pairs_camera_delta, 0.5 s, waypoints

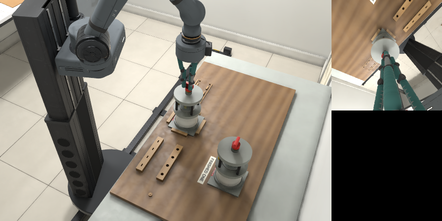R 84 -97 1256, 0 69 72, -57 59 -57, 17. Base. Camera 1070, 0 -70 -72

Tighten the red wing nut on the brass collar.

position x=-2 y=-3 z=+3 rotation rx=+0.1 ry=+45.9 rz=+46.9 grip=-9 | base forward=+0 left=+0 turn_left=+0.0
